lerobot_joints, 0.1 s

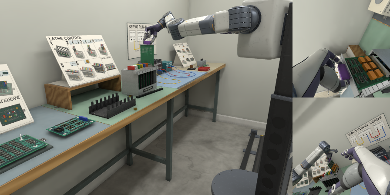R joints 124 89 -131 123 -164 -21 -43, 470 -205 1233, 2 97 -23, 95 5 32, 96, tips 15 -12 123, 21 106 124, 4 106 125, -13 107 122, -28 104 102. L joints 83 8 -62 50 11 -105 27, 726 227 1153, -22 62 -75, -94 -34 -1, 27, tips 16 -17 124, 15 -74 125, 7 -44 63, -10 -42 56, -22 -42 51. Torso joints 766. Base. Camera -468 1159 1216, 76 -58 -29, -61 -79 -1
{"right_j1.pos": 124.0, "right_j2.pos": 88.6, "right_j3.pos": -131.3, "right_j4.pos": 122.8, "right_j5.pos": -164.4, "right_j6.pos": -21.1, "right_j7.pos": -42.8, "right_grip.pos": 100, "right_thumb_x.pos": 14.9, "right_thumb_y.pos": -12.1, "right_thumb_z.pos": 123.1, "right_index_x.pos": 21.1, "right_index_y.pos": 105.7, "right_index_z.pos": 124.2, "right_middle_x.pos": 3.9, "right_middle_y.pos": 106.3, "right_middle_z.pos": 125.3, "right_ring_x.pos": -12.5, "right_ring_y.pos": 106.7, "right_ring_z.pos": 121.6, "right_little_x.pos": -28.1, "right_little_y.pos": 104.4, "right_little_z.pos": 102.2, "left_j1.pos": 82.5, "left_j2.pos": 7.9, "left_j3.pos": -61.7, "left_j4.pos": 50.2, "left_j5.pos": 10.6, "left_j6.pos": -105.5, "left_j7.pos": 26.9, "left_grip.pos": 28, "left_thumb_x.pos": 15.7, "left_thumb_y.pos": -17.2, "left_thumb_z.pos": 124.3, "left_index_x.pos": 15.5, "left_index_y.pos": -73.7, "left_index_z.pos": 125.1, "left_middle_x.pos": 6.6, "left_middle_y.pos": -44.4, "left_middle_z.pos": 62.8, "left_ring_x.pos": -10.4, "left_ring_y.pos": -42.0, "left_ring_z.pos": 56.4, "left_little_x.pos": -21.8, "left_little_y.pos": -42.0, "left_little_z.pos": 51.1, "t1.pos": 765.9, "forward.pos": 0.0, "left.pos": 0.0, "turn_left.pos": 0.0}

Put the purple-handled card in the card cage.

{"right_j1.pos": 124.0, "right_j2.pos": 88.6, "right_j3.pos": -131.3, "right_j4.pos": 122.8, "right_j5.pos": -164.5, "right_j6.pos": -21.1, "right_j7.pos": -42.8, "right_grip.pos": 100, "right_thumb_x.pos": 14.9, "right_thumb_y.pos": -12.0, "right_thumb_z.pos": 123.1, "right_index_x.pos": 21.1, "right_index_y.pos": 105.6, "right_index_z.pos": 124.3, "right_middle_x.pos": 3.9, "right_middle_y.pos": 106.3, "right_middle_z.pos": 125.3, "right_ring_x.pos": -12.6, "right_ring_y.pos": 106.7, "right_ring_z.pos": 121.6, "right_little_x.pos": -28.1, "right_little_y.pos": 104.3, "right_little_z.pos": 102.2, "left_j1.pos": 82.7, "left_j2.pos": 7.4, "left_j3.pos": -61.5, "left_j4.pos": 48.7, "left_j5.pos": 10.7, "left_j6.pos": -104.7, "left_j7.pos": 26.5, "left_grip.pos": 12, "left_thumb_x.pos": 17.2, "left_thumb_y.pos": -46.3, "left_thumb_z.pos": 116.1, "left_index_x.pos": 18.5, "left_index_y.pos": -44.3, "left_index_z.pos": 116.1, "left_middle_x.pos": 6.6, "left_middle_y.pos": -44.4, "left_middle_z.pos": 62.7, "left_ring_x.pos": -10.6, "left_ring_y.pos": -42.2, "left_ring_z.pos": 56.3, "left_little_x.pos": -21.1, "left_little_y.pos": -41.3, "left_little_z.pos": 51.8, "t1.pos": 766.0, "forward.pos": 0.0, "left.pos": 0.1, "turn_left.pos": 0.0}
